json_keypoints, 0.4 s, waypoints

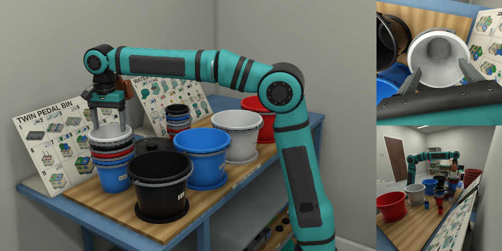R 702 225 239, 0 0 -100, 94 35 0, 86. Camera -248 1043 722, 56 -74 -37, -80 -59 -4
{"arm": {"points": [702.1, 225.1, 359.0, 652.3, 206.3, 239.1, 751.6, 243.2, 239.0]}}

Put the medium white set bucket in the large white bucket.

{"arm": {"points": [701.8, 225.0, 335.1, 651.9, 206.5, 215.2, 751.2, 243.5, 215.0]}}
